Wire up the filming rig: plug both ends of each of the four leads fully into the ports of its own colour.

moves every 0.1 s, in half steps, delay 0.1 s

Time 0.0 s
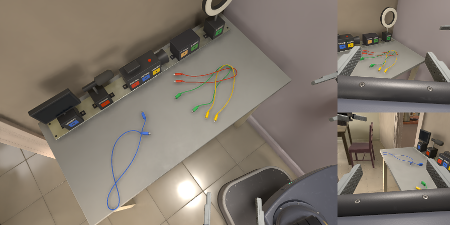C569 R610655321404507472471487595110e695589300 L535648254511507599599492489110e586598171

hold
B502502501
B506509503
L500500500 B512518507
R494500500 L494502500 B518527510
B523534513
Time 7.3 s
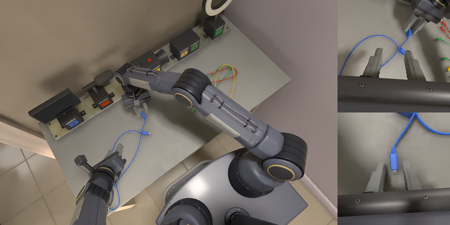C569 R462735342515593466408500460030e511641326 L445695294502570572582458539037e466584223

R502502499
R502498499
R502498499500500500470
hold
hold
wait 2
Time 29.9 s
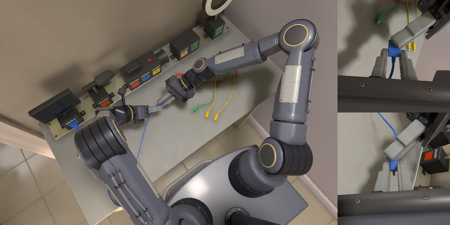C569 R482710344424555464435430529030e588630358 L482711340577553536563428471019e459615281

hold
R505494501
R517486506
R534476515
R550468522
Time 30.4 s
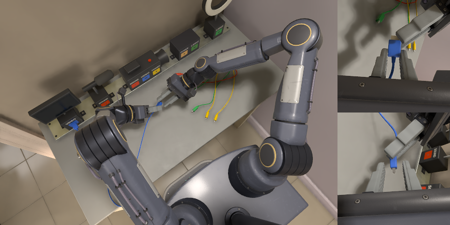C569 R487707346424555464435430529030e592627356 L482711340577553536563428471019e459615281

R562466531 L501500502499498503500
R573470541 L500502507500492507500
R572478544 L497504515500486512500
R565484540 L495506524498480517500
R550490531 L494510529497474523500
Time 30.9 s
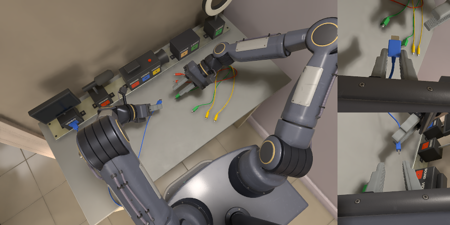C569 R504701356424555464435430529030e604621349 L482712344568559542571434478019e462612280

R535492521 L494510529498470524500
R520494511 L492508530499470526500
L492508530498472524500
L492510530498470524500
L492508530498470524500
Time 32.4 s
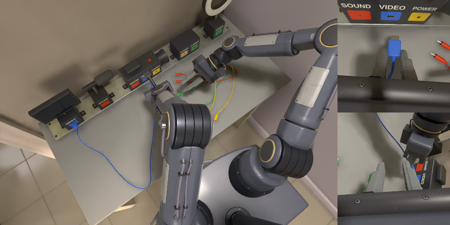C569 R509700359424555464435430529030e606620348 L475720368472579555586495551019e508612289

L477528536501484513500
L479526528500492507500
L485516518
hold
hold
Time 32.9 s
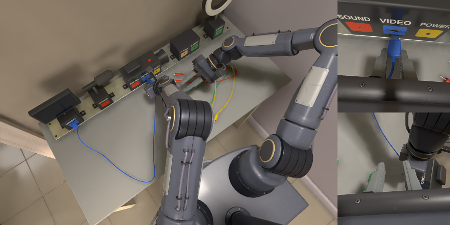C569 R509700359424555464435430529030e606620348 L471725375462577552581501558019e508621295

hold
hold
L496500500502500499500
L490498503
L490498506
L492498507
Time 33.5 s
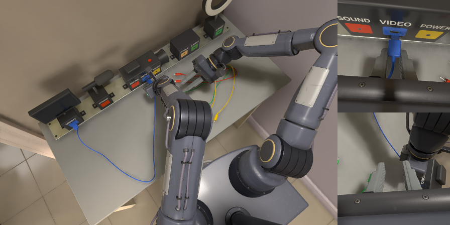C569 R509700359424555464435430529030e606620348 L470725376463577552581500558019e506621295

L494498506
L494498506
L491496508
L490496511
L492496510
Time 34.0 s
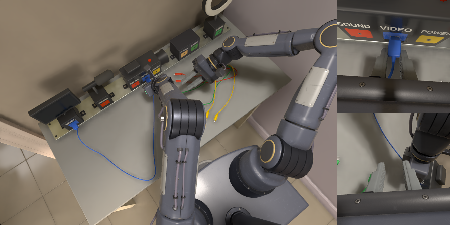C569 R509700359424555464435430529030e606620348 L469726377463577552581500558019e503622296

L492498510
hold
hold
L488498514
L484500521
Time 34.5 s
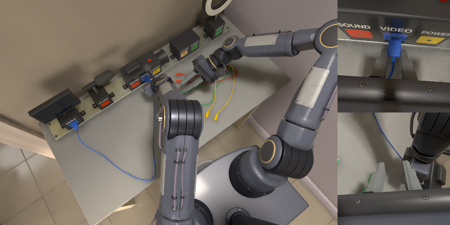C569 R509700359424555464435430529030e606620348 L469726378463577552581500558019e502622296

L483500522
L482500525
L482500525
L484498521
L483498522
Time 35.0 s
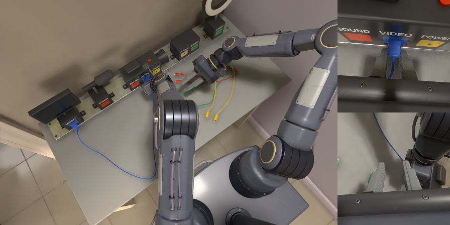C569 R509700359424555464435430529030e606620348 L468726379463578551581500558019e500623297

hold
hold
L493498509
L501498497
L503498494
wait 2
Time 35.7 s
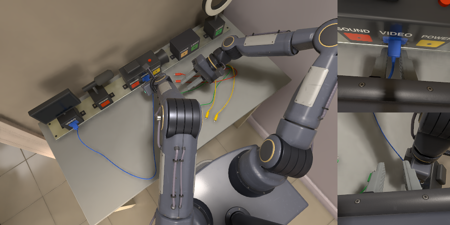C569 R509700360424555464435430529030e606620348 L468726379463577552581500558019e503622297

hold
L501498495500500500519
hold
hold
hold
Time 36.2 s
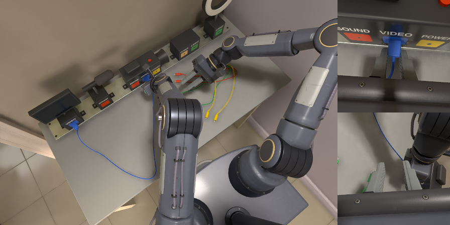C569 R509700359424555464435430529030e606620348 L468726378463577552581500558028e503622296

hold
hold
hold
hold
R499502503496506498500 L507482491
R496506509493512495500 L510464482
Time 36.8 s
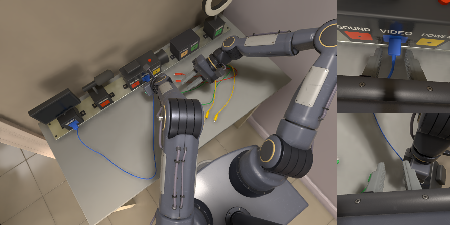C569 R509700360424555465435430531030e606620348 L469725378463577552581500558038e503621296

R496508516489518493500 L519448473
R494512522484522489500 L523446464
R495514526483526487500 L522456466
R493516527482528485500 L516474472
R492516530480528486500 L507488484500500500500
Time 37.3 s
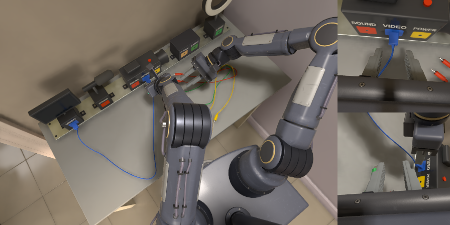C569 R507704366423558472437443553030e602619349 L474714370463577552581500558038e507610288

R491516528480528486500
R493516527482528485500
R496516528482530485500 L501500497
R496516528482528485500
R495516526482528485500
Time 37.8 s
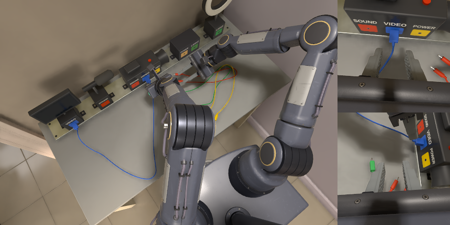C569 R506709374426564481448463577030e595618350 L474713370463577553582500558038e507610287

R493516527480530486500
R493516527480528486500
R494516529481528483500
R496516528482528485500
R496516528482528485500
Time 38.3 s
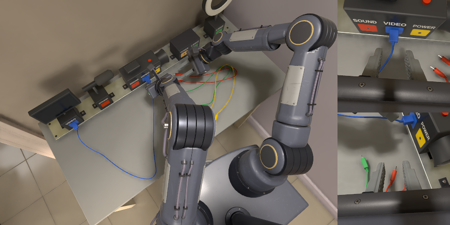C569 R504714383431571488467485593030e586617351 L474713370463577552582500558038e507610287

R495520531482528485500
R491530536484524489500
R492540542488520491500
R493538536493512495500
R494526525498504497500
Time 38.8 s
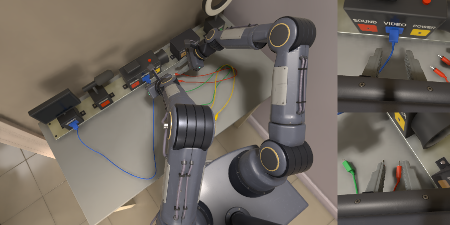C569 R502722393436576491486500599030e577623355 L474713370463577552582500558038e507610287

R497514511
hold
hold
hold
R500506496501506502500
R501516495501510502500
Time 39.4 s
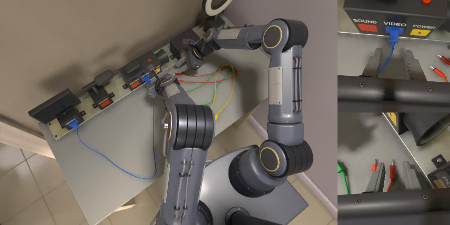C569 R502725394436576492487500599030e576625356 L474713370463577552582500558038e507610287

R502530492500514500500
R499540491500514500500
R499538494500510500500
R501530497
R501514497
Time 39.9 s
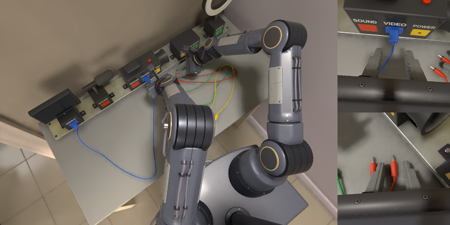C569 R502733393435576498497500600030e577630358 L474713370463577552582500558038e507610287

hold
hold
R501500497500500500471
hold
hold
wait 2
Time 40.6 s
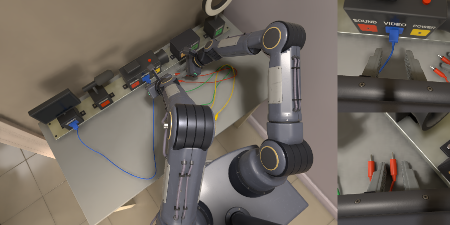C569 R502734393435576498497500600011e577630358 L474713370463577552582500558038e507610287

R498500497
hold
hold
R499482498 L502498496500506500492
R500462500 L507500496498514501500
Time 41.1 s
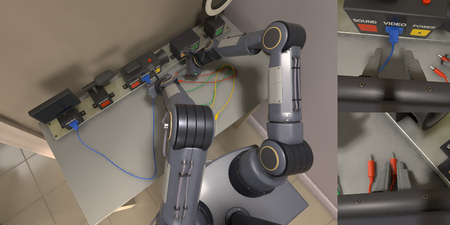C569 R502732394435576498497500600010e577630358 L475713370464577553583500556038e507610287

R507436505502506499500 L511500496496524500500
R520426511502512499500 L516500495493532500500
R539446523500522500500 L518500494491536501500
R555476535498532501500 L518502494491538501500
R564496541500536500500e541494495 L519504496491538501500
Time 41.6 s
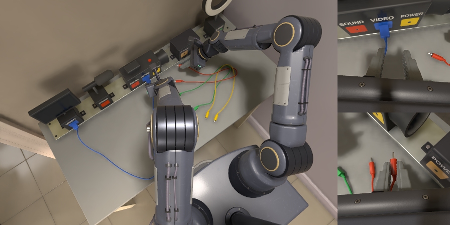C569 R512720400436576510516500599010e582618352 L479714369481581556596504528030e495607286

R564500541500538500500 L519502493491538501500
R564500541500538500500 L519502493491538501500
R563500540502536499500 L519502493491538501500
R565500540502536499500 L518502492491538501500
R565500540500536500500 L518502492491538501500
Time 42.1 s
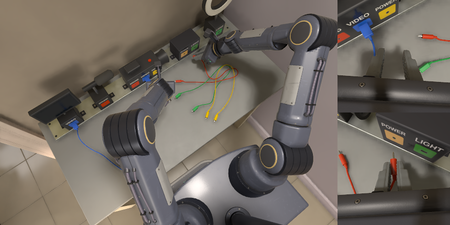C569 R527721410443576530545500589010e591617350 L484715368497585553600506496030e471610283

R565500540500538500500 L518502492491538501500
R563500540502538499500 L518502492491538501500
R564500539502536499500 L518502492491538501500
R567500539500536500500 L520504491491540501500
R564500539500536500500 L518502492491538501500
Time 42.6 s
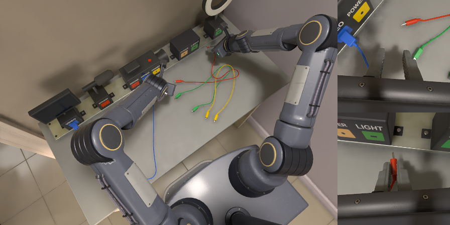C569 R547722423457576548575500566010e596617349 L489716367515589542591505458030e453620281

R564500539502538499500 L517502490491538501500
R565510536502536499500 L517502490491540501500
R559520533500532500500 L519504489491538501500
R542538524500522500500 L530518487491534501500
R522550510500512500500 L539532487494528501500
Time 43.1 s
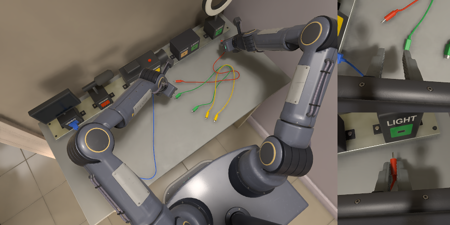C569 R561728431472577558590500544010e599622351 L496719364526593528572501431030e447631284

R508546502 L536532486497516499500
R501534497500502500518 L528526488500508500500
R498516497 L512514493500502500500e512502509
L505504497e509500507
hold
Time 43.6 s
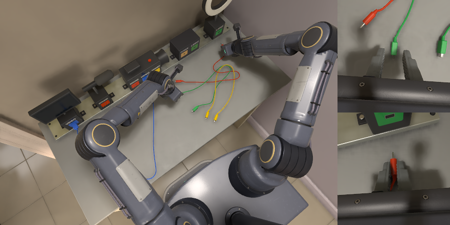C569 R561734432473577558591500542023e604629354 L501724363527593525568500427030e449634287

hold
hold
hold
hold
R498480497 L501502497504500495500
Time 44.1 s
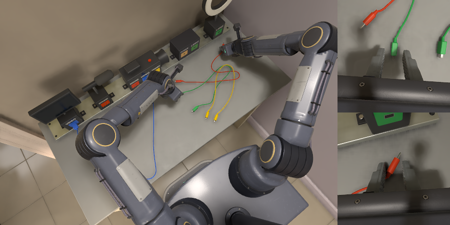C569 R561734432473577558591500543028e604629354 L501724363527593525568500427030e449634287

R497460495500498500506 L501508497510500489500
R491438480499494503500 L500512496518502483500
R483430459496488505500 L500514496522502478500
R472434433491480508500 L501520495524502474500
R460450412487472510500 L501526497521502476500
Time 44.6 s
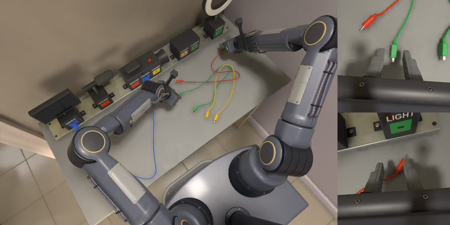C569 R556719422463578551585506552034e598614347 L501728362544580540567500426030e439642281

R456458401486468513500 L501532497514502485500
R456460401486468513500 L501530497506500494470
R454458397485466514500e505462460 L501520497
R455458399486466513500 L499506498500500500500
R456458398485468511500
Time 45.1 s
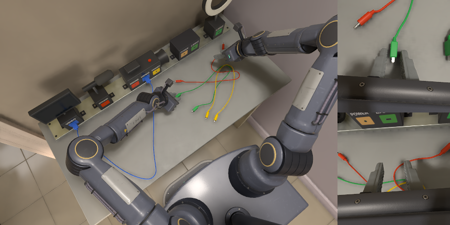C569 R546709398444577530567521571034e599603335 L501734363548577543567500426011e435651279

R456458398484468512500
R456458398485468514500
R457458400486466513500
R461460405488468512500
R466464418487474510500
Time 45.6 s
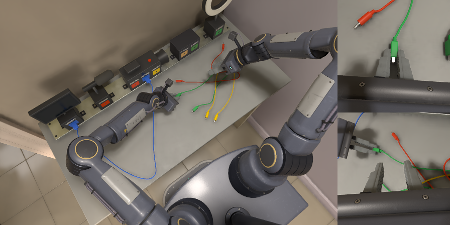C569 R534697370431572500539538584034e599595326 L501734362548577543567500426010e435651279

R475472438491480508500
R485482458494486506500
R491492477
hold
R499498498
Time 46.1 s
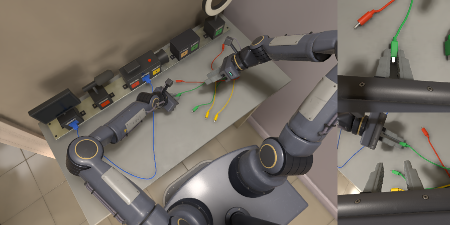C569 R531694363429569491531542585034e599594324 L501734362548577543567500426010e435651279

hold
L501496497
L501480497
L501458497503502501500
L502438499508506502500
L504434500515512503500
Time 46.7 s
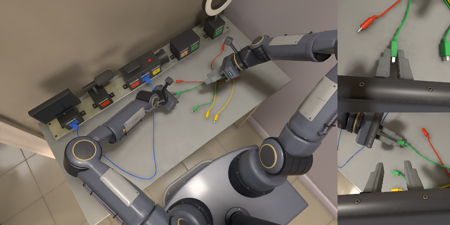C569 R531694363429569491531542585034e599594324 L501726362548576544566502425010e434647278

L504450500523518503500
L506474499525522504500e480518482
L507488500528524504500e483528487
L509490499529524506500e479540484
R501498497 L508490498531524505500e477550481
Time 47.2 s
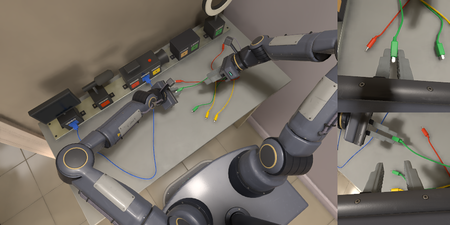C569 R531694363429569491531542585034e599594324 L503719363554567551549524416010e429651273

L506488499531524505500e480552482
L508490498528524504500e483556482
L508488498528522504500e485558483
L508488498529522506500e489566481
Re502502503 L508488498529524506500e492570482
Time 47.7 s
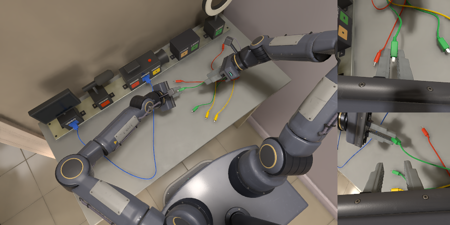C569 R531694363429569491531542585034e599593324 L505715363564554555527551418010e425666268

L508490498528524504500
L510490497529524506500
L508484498531524505500
L510490497531524505500
L509490495529524506500
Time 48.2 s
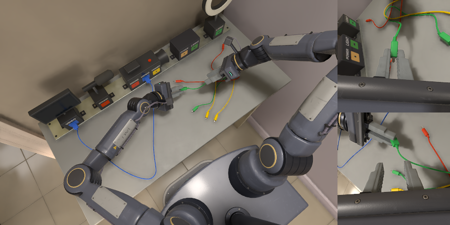C569 R531694363429569491531542585034e599594324 L507713363572544553509571430010e425683264

R499502498 L509488495529524506500
R486512496 L507488496529524506500
R471524494 L510490497528524504500
R455538491 L507490496528522504500
R448546491 L507492496525520504500
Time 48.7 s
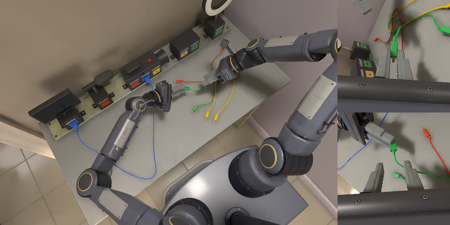C569 R525699362429569491531542585034e597597329 L509711362581535547491587451010e430696263

R457540493 L504494495518514503500
R471528494 L504494495511510503500
R485512495
L503498498503502501500
hold
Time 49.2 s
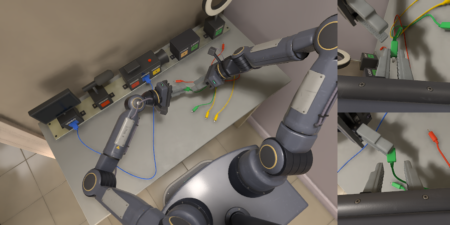C569 R518706361429569491531542585034e594601336 L510710362584532544486591460010e431699264

R502498499500498500500
L499498498
hold
R498500497
R493506495
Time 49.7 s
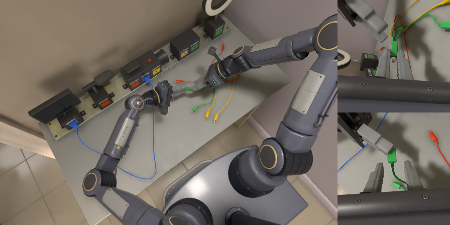C569 R518706361429569491530542585034e594602336 L510710362584532544486591460010e432699264

R486514492
R482520492
R479520492501500502500
R482518492
R489514493
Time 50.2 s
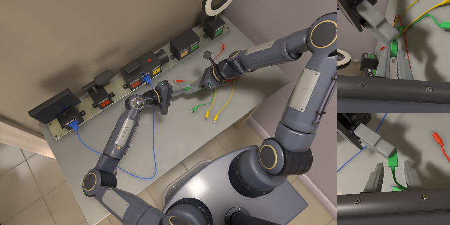C569 R514711360428569491530542586034e593606340 L510710362584532544486591460010e432699264

R493506495
hold
R501498497502500499500
R501498497502500499466
hold
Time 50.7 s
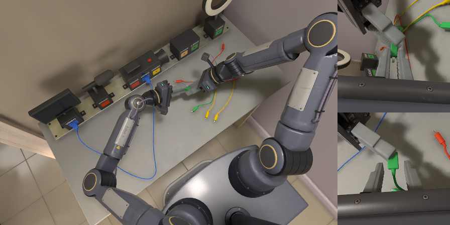C569 R513712359429569491530542586034e593606341 L510710362584532544486591460010e432699264

hold
hold
hold
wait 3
L501498497500500500519
hold
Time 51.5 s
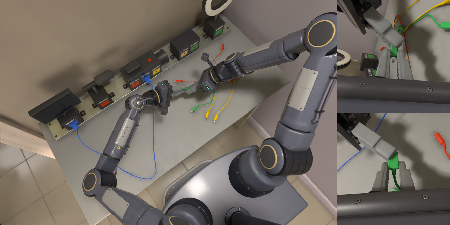C569 R513712359428569491530542586016e592606341 L510710362584532544486591460010e432699264

hold
hold
hold
hold
L491496493
L475488485
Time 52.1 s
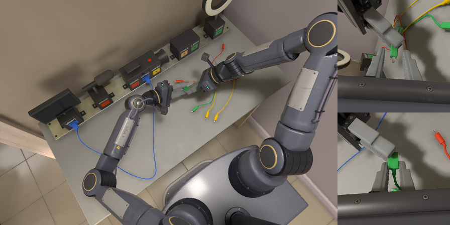C569 R513712359428569491530542586016e592606341 L509710361584532544486591460029e431699263

L453480474
L436474466
R503500505502502499500 L439474466
R509502520503508498500 L454480473
R516506539509514495500 L472488484
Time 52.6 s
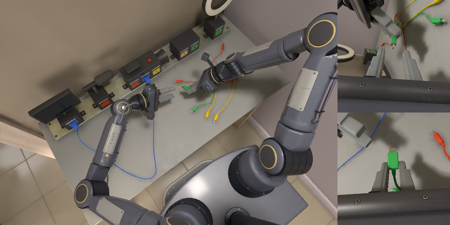C569 R514713362429570495534540585016e593607341 L494704354584532544486591460029e425697254

R523508559511520491500 L490494492
R528510572515524489500
R531510577516526488500
R533512580516528488500
R535512584518530487500
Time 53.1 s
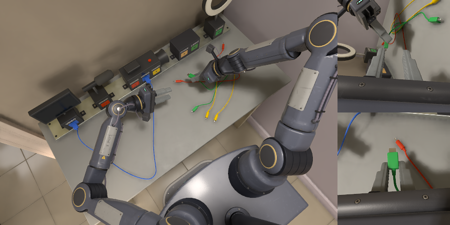C569 R522716383438576520556524579016e594607342 L494704354584532544486591460029e425697253

R535512584518530487500
R536510585517530485500
R535510584516530488500
R533510580516528488500
R527514577515524489500
